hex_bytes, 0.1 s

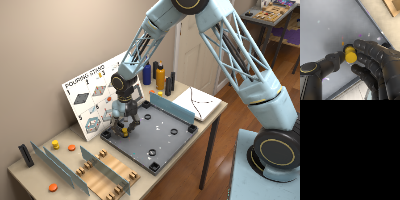R -119 844 847, -5 100 -2, -100 -5 -8, 21, tips 0 -21 176, 30 15 177, 0 23 179, -30 14 177. Base. Camera 897, 0 62 78, 100 0 0

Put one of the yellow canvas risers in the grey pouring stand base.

7FF800811800800800F5F800800800800800800800800800800800800800800800
